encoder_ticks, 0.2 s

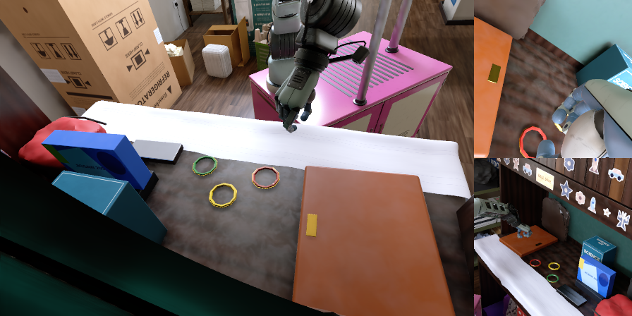R joints -61 15 6 101 -41 43 70, 579 484 162, 0 -1 -100, 93 38 0, 13, tips 14 22 91, 14 58 91, 5 37 62, -8 34 56, -18 33 50. Camera 818 821 526, -18 -65 -74, -90 41 -15
1354,2222,2117,3201,1582,2538,2841,13,14,22,91,14,58,91,5,37,62,-8,34,56,-18,33,50

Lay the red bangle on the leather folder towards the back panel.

1420,2244,2130,3219,1601,2421,2722,13,14,23,91,14,56,92,5,37,62,-9,34,55,-17,33,50
